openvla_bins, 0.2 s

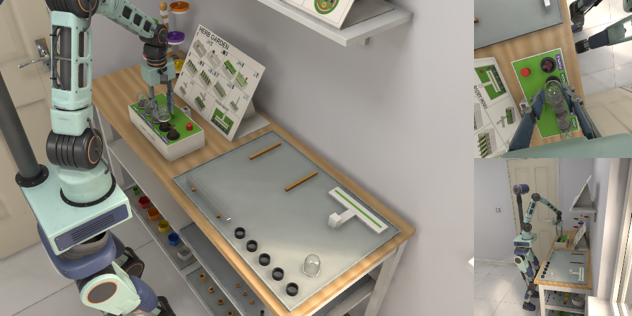R -254 -169 1534, -1 74 67, -81 39 -44, 43. Base. Camera 1058, 0 -74 -67

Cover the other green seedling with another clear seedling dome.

128 140 138 128 128 128 77 128 128 128
